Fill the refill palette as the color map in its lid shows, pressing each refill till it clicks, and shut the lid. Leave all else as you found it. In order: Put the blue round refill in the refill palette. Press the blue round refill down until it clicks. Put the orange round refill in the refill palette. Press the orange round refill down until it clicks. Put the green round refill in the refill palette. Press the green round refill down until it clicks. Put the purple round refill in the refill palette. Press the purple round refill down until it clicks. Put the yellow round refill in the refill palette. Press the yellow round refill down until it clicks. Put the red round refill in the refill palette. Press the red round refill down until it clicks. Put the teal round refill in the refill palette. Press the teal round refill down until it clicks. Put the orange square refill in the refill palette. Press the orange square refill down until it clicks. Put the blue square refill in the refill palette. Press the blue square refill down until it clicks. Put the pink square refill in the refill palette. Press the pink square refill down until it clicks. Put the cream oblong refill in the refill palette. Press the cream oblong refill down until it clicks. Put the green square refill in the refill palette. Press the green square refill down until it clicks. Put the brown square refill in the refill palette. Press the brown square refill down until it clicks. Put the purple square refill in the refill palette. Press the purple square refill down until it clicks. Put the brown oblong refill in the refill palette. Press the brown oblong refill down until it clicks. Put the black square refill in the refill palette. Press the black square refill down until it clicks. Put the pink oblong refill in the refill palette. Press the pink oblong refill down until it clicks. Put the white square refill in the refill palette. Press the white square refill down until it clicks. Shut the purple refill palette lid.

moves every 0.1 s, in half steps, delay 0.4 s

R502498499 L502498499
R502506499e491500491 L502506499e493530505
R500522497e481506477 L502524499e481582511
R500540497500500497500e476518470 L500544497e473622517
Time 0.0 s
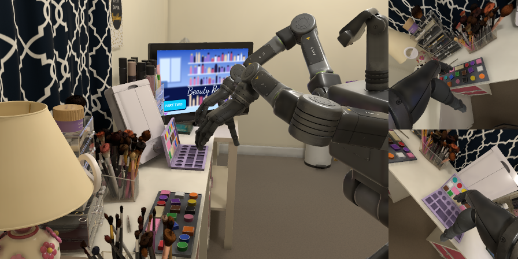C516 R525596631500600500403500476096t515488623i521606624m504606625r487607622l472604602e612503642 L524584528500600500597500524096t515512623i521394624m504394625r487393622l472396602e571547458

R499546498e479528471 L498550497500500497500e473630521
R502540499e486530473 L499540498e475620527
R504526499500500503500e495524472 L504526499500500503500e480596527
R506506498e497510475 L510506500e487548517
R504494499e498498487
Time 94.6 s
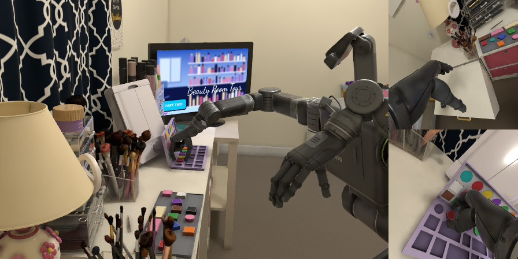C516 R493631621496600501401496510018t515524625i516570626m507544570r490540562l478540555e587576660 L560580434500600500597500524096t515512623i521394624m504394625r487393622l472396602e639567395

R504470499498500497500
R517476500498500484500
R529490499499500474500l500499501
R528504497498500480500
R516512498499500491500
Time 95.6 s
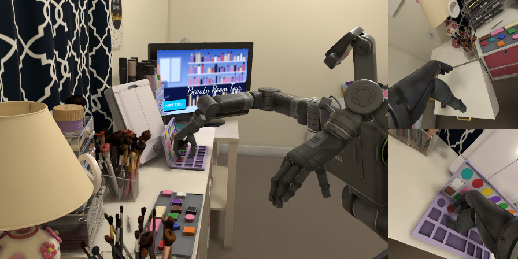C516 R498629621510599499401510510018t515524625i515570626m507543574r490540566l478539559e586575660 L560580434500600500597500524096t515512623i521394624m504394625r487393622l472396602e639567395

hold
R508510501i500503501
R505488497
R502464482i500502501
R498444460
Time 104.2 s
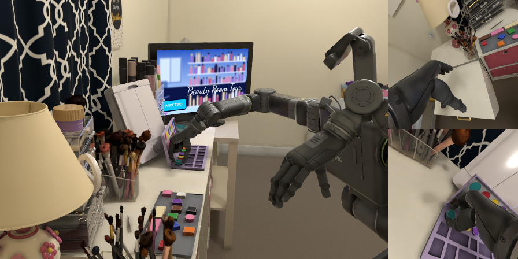C516 R492629612496600501401496510013t516527624i516566626m507544565r490542557l478541552e582576658 L560580434500600500597500524096t515512623i521394624m504394625r487393622l472396602e638567395

R500496497
hold
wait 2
R502500499
R503504498
R504506499
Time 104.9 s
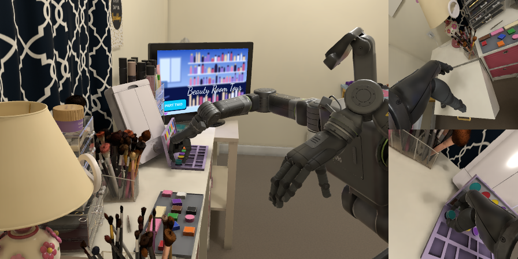C516 R492629612496600501401496510013t515527624i515565625m507544565r490542557l478541552e581576658 L560580434500600500597500524096t515512623i521394624m504394625r487393622l472396602e639567395

R503502500t501505499i501495499
R501500502t500502500i500498500
Rt500499500i500501500
Rt500499500i500501500
R502498499t500498500i500502500
Rt500498500i500502500
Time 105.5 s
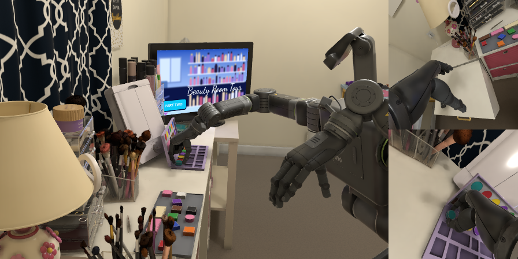C516 R492630612496600501401496510013t515527624i515565625m507544565r490542557l478541552e581577658 L560580434500600500597500524096t515512623i521394624m504394625r487393622l472396602e639567395

hold
Ri500502500m500499504r500499504l500499502
Rm499500506l501497503
Rm499499507l501498504
Rm500500505r500500502l501498503
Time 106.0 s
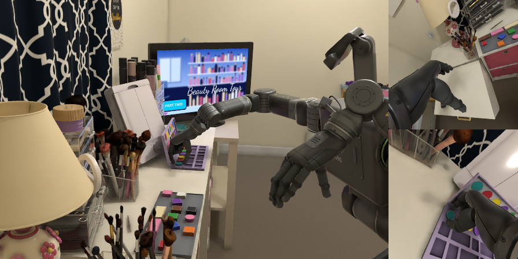C516 R492630612496600501401496510016t515525624i515568626m507544565r490542557l478541552e581577658 L560580434500600500597500524096t515512623i521394624m504394625r487393622l472396602e639567395

Rm500500502r500500502l500500502
Rm500500502r500500502l500500502
R502496499m500500501r500500502
R503484500r500500502
R504474499l500500501
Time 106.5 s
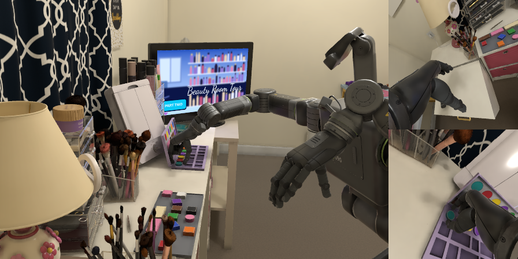C516 R492630612496600501401496510018t515524624i515570626m506543572r490541562l479539556e581577658 L560580434500600500597500524096t515512623i521394624m504394625r487393622l472396602e639567395

R519478499499500496500r500499501
R534492496499500491500r500499501l501500501
R532504497m500500501
R519512499r500500501
R508520501
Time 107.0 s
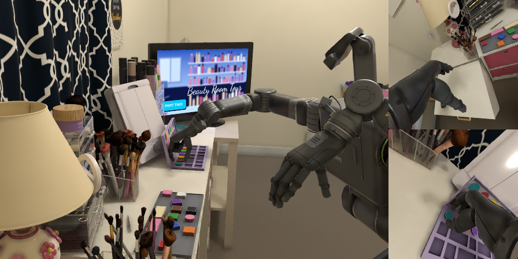C516 R493627612496600501401496510018t515524624i515570626m506543573r490541565l478539559e582576658 L560580434500600500597500524096t515512623i521394624m504394625r487393622l472396602e639567395

R504526502
R505528504
R506530505
R506530505
R506530505500500493500
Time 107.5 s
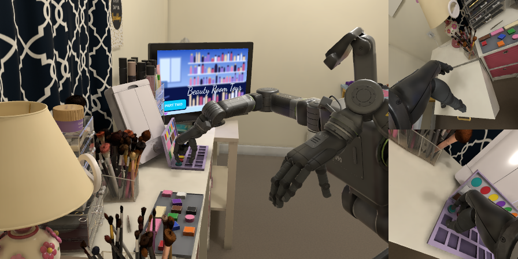C516 R498629611499600500400499510018t515524624i515570625m507543574r490540566l479539559e584576659 L560580434500600500597500524096t515512623i521394624m504394625r487393622l472396602e638567395

Ri500502501
hold
R505526504
R506508501
R505488497i500502501
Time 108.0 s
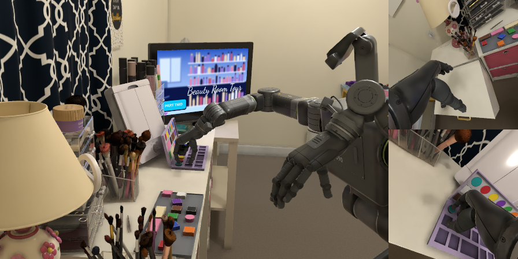C516 R498630611496600499401496509018t515524624i515569625m507543574r490540566l479539559e585576660 L561580434500600500597500524096t515512623i521394624m504394625r487393622l472396602e639567395

R503462483e487490495
R500440463e475484489
R504452430i500499499
R507480404
R505494390i500499500
R505498386
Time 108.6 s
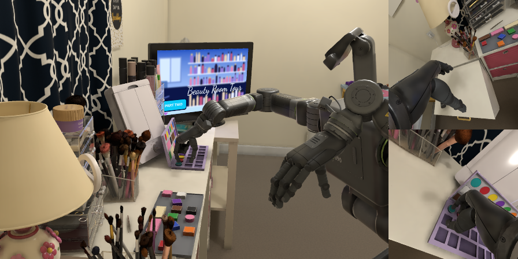C516 R498627610500600500400500510019t515524624i515571626m507543574r490540566l479539559e584576659 L560580434500600500597500524096t515512623i521394624m504394625r487393622l472396602e638567395

R506498388e424496441
R507496389500502500500e425492433
R507496389e427494425
R507498389e430496420
R507500389e434498412
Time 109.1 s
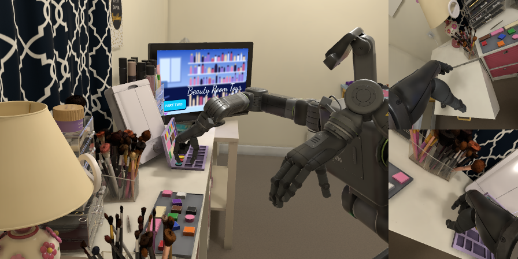C516 R499621586500600500400500510018t515523624i515570626m507543574r490540566l479539559e568575650 L560580434500600500597500524096t515512623i521394624m504394625r487393622l472396602e638567395

R504498389500502500500e441498410
R505498390e448498402
R507498389e454500398
R507496389e462500395
R505498390e469500394
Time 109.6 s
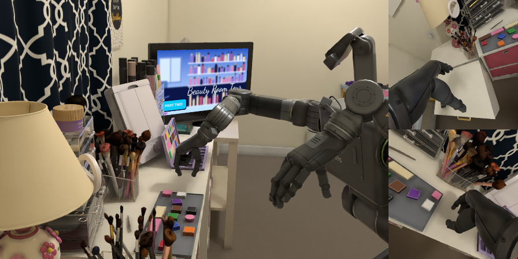C516 R501621556500600500401500511018t515523624i515570626m507543574r490540566l479539559e550573629 L560580434500600500597500524096t515512623i521394624m504394625r487393622l472396602e639567395

R505498390498502501500e478500393
R507498392e487500392
R507498392e494500391
R507498392e501502391
R506504395e508504391
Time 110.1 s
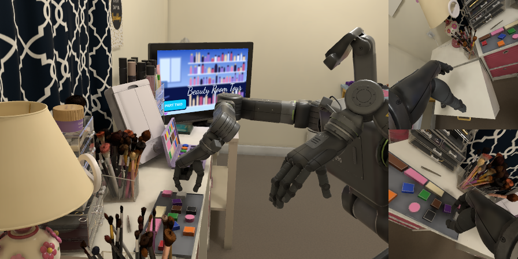C516 R502621526500600500401500512018t515523624i515570626m507543574r490540566l479539559e538573602 L560580434500600500597500524096t515512623i521394624m504394625r487393622l472396602e639567395

R505508403e515506401
R505522438
R504530470
R501522494
hold
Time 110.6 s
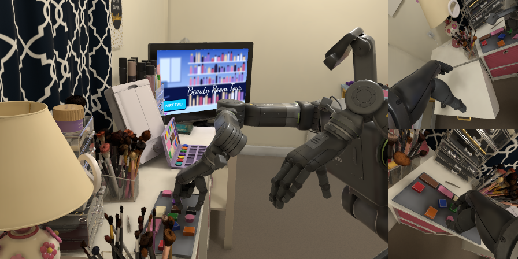C516 R504621496500600500401500513018t515523624i515570626m507543574r490540566l479539559e537573572 L560580434500600500597500524096t515512623i521394624m504394625r487393622l472396602e639567395

hold
R501498502
R501500502
R500510503
R499520506
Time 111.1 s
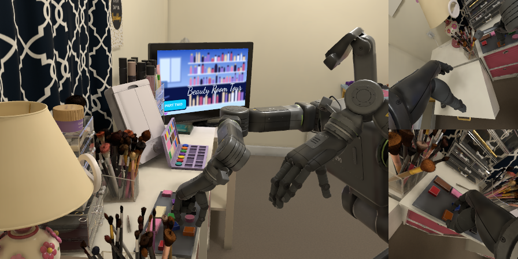C516 R504626487500600500401500513018t515523624i515570626m507543574r490540566l479539559e539576563 L560580434500600500597500524096t515512623i521394624m504394625r487393622l472396602e638567395

R499522506
R502518503t500502500i500496500
R501510502t500505500i500494500
hold
R501500502t500501500i500497499
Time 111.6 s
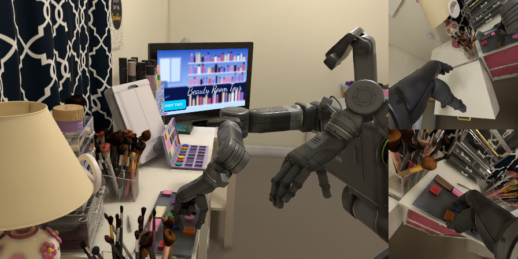C516 R504629487500600500401500512018t515523624i515570626m507543574r490540566l479539559e539577563 L560580434500600500597500524096t515512623i521394624m504394625r487393622l472396602e638567395

Rt501505499i501494498m500500498r500500498l500501499
Rt501507498i501492498m500500497r500500497l500500497
Rt501508498m500500497r500500497
Rm500500497r500500497l501500497
Rm500500497r500500497
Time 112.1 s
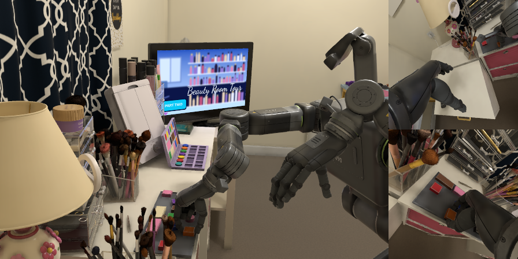C516 R504632487500600500401500513015t515525625i515567626m507543574r490540566l479539559e539579563 L560580434500600500597500524096t515512623i521394624m504394625r487393622l472396602e638567395

R502498503m500500497r500500497l501501498
hold
R501498504i501492498m500500497r500501497l500501498
hold
hold
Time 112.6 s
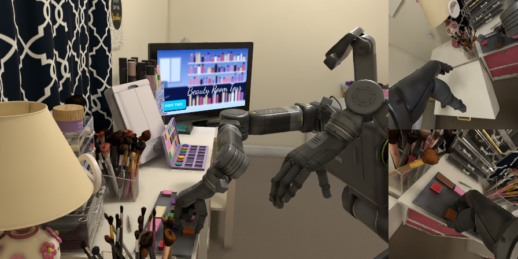C516 R504632487500600500401500513014t515526624i515566625m507543570r490540562l479539555e539579563 L560580434500600500597500524096t515512623i521394624m504394625r487393622l472396602e638567395

Rm500501498r500501499l500501499
R502488503
R502466503
R503448518e496470518
R505444548e490466544
R507458579e486476574
R508478600e489492594
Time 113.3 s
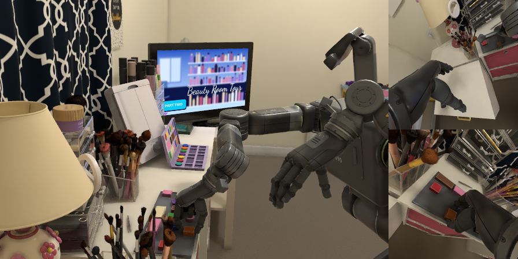C516 R504631487500600500401500513015t515526624i515566625m507544565r490542558l479541552e539579564 L560580434500600500597500524096t515512623i521394624m504394625r487393622l472396602e638567395

R509494609e494500602
R509498609e501502605
R509500609500498497500e509502606
R510498611e518502608
R511498612e526500605
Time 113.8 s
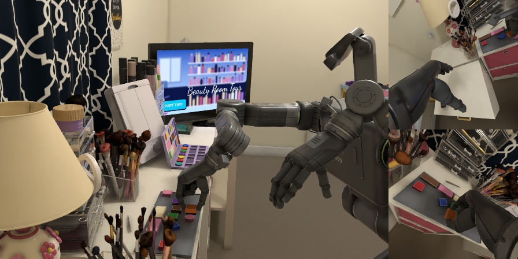C516 R505621502499600500401500513015t515526624i515566625m507544564r490542558l478541552e536573579 L560580434500600500597500524096t515512623i521394624m504394625r487393622l472396602e638567395

R510500611e533502604
R509500609e540502601
R509498609e549502603
R509498612e558502601
R509498612500498500500e567502597
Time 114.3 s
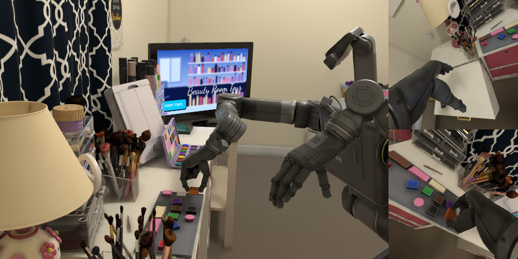C516 R507621531500600499401500512015t515526624i515566625m507544564r490542558l478541552e540573608 L560580434500600500597500524096t515512623i521394624m504394625r487393622l472396602e639567395

R510498611e574502590
R511498608e579502584
R511498608e584502573
R509498609
R509498609
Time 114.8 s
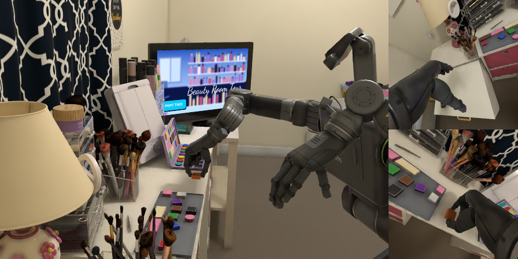C516 R509621558500600499401501511015t515526624i515566625m507544564r490542558l478541552e554573636 L560580434500600500597500524096t515512623i521394624m504394625r487393622l472396602e639567395

R510500611
R510498611
R510498611
R509498606501498502500
R511498608
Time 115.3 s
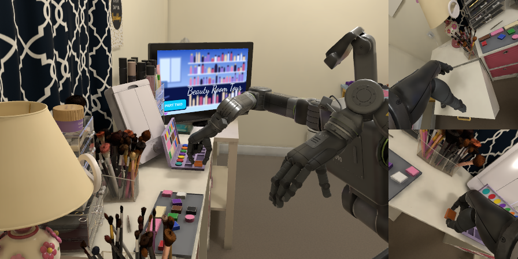C516 R511621590501600499401501511015t515526624i515566625m507544564r490542558l478541552e577574656 L560580434500600500597500524096t515512623i521394624m504394625r487393622l472396602e639567395

R511498608e573506517
R509498609
R509498606
R511496608
R512498610
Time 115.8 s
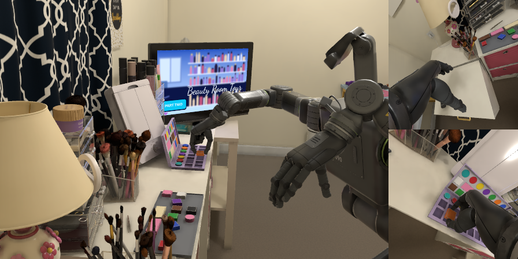C516 R513621619500600500400500510015t515526624i515566625m507544564r490542558l478541552e601574665 L560580434500600500597500524096t515512623i521394624m504394625r487393622l472396602e639567395

R511498608e530506501
R509504602
R508518590
R506530567
R503538532
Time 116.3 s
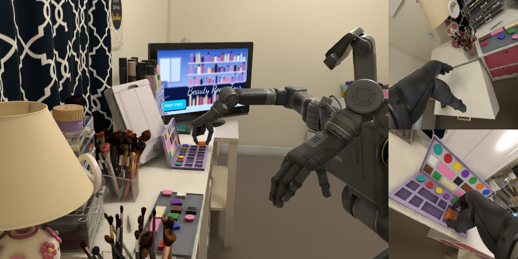C516 R516621648500600499400500510015t515526624i515566625m507544564r490542558l478541552e616574667 L560580434500600500597500524096t515512623i521394624m504394625r487393622l472396602e638567395

R502530506
R502514499
hold
hold
hold
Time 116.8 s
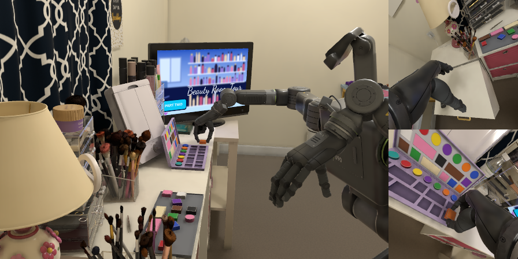C516 R517626668500600499400500510015t515526624i515566625m507544564r490542558l478541552e619575667 L560580434500600500597500524096t515512623i521394624m504394625r487393622l472396602e638567395

hold
hold
R499496496
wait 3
R502502499
R502506499500498500500
